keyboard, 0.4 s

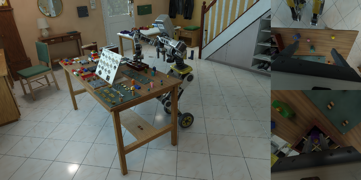R -18 751 2104, 1 100 0, -100 1 3, 25. L 210 638 1933, 0 100 0, 38 0 -93, 110. Base. Camera 1609, -4 45 89, 100 8 0

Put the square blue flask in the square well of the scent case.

R> r4 z16 L> d1 r3 s3
